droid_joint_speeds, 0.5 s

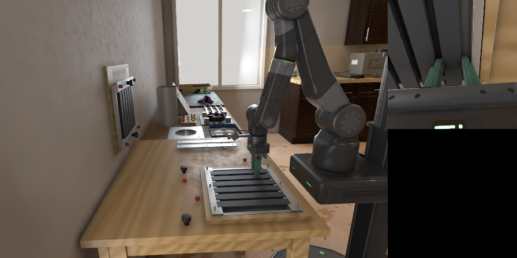R joints -4 38 127 0 15 4, 336 -44 24, 0 0 -100, 1 -100 0, 32. Torso joints 459. Base. Camera 591 824 464, -2 -96 -29, -100 3 -3

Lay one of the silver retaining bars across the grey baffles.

[0.03, -0.16, -0.02, 0.00, 0.18, -0.02, 0.71, 0.000, 0.000, 0.000, 0.000]
